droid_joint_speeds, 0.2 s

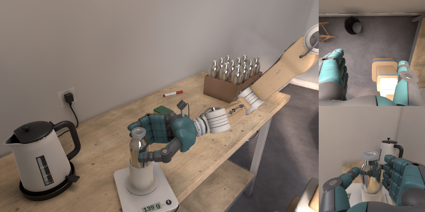R joints 3 33 105 -26 -42 147, 632 -515 1075, 89 -43 -13, -44 -90 0, 71, tips 0 -50 180, 43 47 183, 14 47 183, -14 47 183, -43 47 183. L joints 50 13 58 15 -107 98, 654 242 950, 0 0 -100, 0 -100 0, 156, tips 0 97 180, 43 -93 183, 14 -93 183, -14 -93 183, -43 -93 183. Torso joints 605. Camera 967 -87 1513, -61 -63 -48, -71 70 -2

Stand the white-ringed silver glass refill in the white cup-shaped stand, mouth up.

[-0.15, 0.00, 0.25, -0.01, -0.11, -0.01, 0.39, 0.000, -0.057, 0.000, 0.000, 0.059, 0.000, 0.000, 0.058, 0.000, 0.000, 0.059, 0.000, 0.000, 0.059, 0.000, 0.00, 0.00, 0.01, 0.00, 0.00, 0.00, 0.00, 0.000, 0.000, 0.000, 0.000, 0.000, 0.000, 0.000, 0.000, 0.000, 0.000, 0.000, 0.000, 0.000, 0.000, 0.000, 0.000]
